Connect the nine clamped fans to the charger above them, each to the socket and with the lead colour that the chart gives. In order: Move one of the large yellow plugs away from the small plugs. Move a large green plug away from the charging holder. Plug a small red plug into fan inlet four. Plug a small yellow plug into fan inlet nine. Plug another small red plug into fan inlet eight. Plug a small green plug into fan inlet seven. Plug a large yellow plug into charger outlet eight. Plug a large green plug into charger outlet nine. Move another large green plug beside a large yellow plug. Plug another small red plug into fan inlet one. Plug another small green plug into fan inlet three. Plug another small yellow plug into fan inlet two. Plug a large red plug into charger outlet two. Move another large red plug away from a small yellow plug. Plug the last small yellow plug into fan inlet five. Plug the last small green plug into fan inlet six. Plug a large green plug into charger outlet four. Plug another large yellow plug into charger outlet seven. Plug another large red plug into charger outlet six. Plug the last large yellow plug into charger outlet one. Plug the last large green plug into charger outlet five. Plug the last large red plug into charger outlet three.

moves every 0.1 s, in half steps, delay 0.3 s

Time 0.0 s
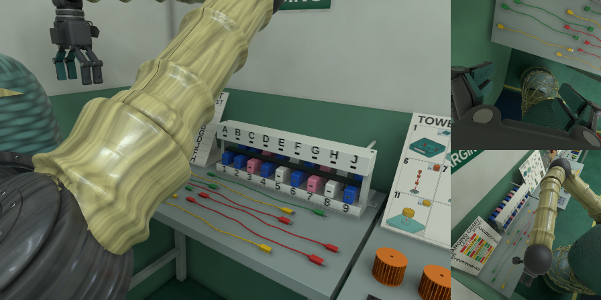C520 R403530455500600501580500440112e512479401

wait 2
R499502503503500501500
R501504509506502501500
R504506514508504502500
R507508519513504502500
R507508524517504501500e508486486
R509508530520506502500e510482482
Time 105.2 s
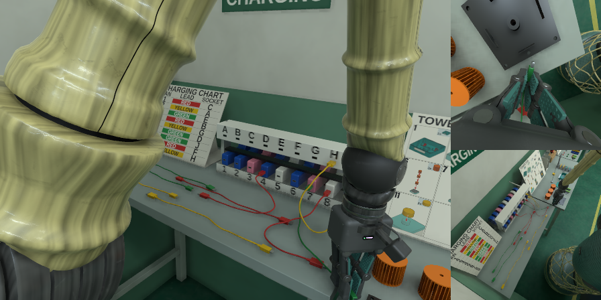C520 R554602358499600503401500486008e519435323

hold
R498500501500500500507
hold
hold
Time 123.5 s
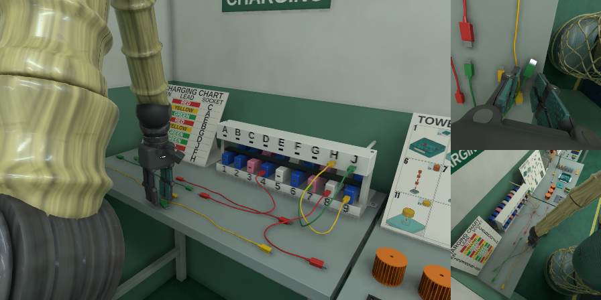C520 R456602437501600500429500430030e455440378

R510496524499434498500e553510509
R510496524499434498500e559512509
R511496523499434498500e558512509
R511498523499432498500e556514510
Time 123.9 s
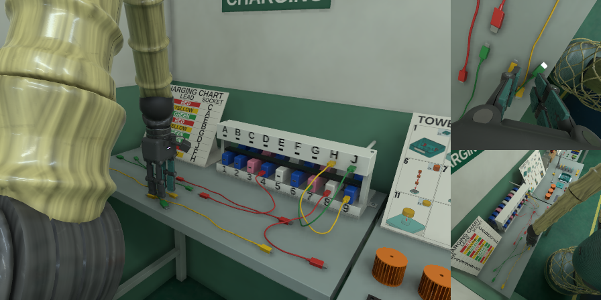C520 R458598441501600499460500408030e462439376

R509498522499432498500e555514508
R509498522501434497500e556516506
R510496524501434497500e558518505
R509496522500434500500e559520507
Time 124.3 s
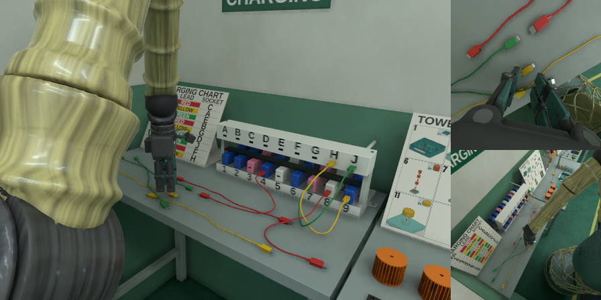C520 R460598446502600499510499400030e475441378

R510496524500432500500e561520506
R511498523502434499500e561524506
R511498522501434497500e562526503
R510496524502434499500
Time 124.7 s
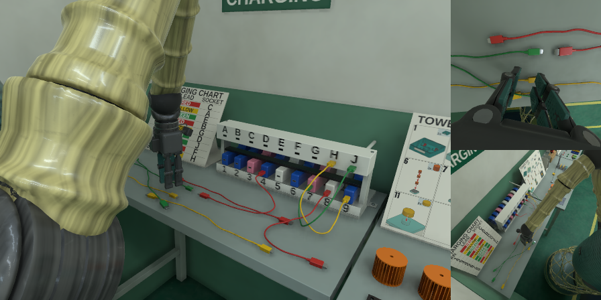C520 R462597451503600500557499418030e487445380

R510496524502434499500
R509498522502432499500
R510498524502432499500e564538503
R510496526502432499500e567542501
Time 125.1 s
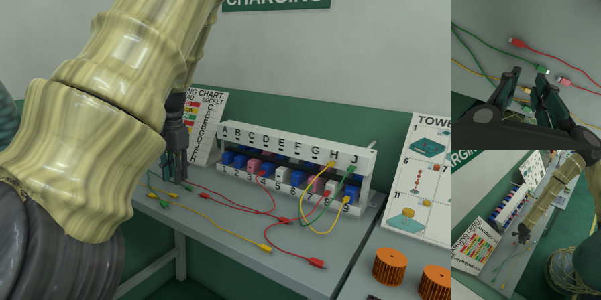C520 R465596457503600503592498461030e504453381

R511498523502434499500e564544503
R511498522503434501500
R510496524503432501500
R510496524501432502500
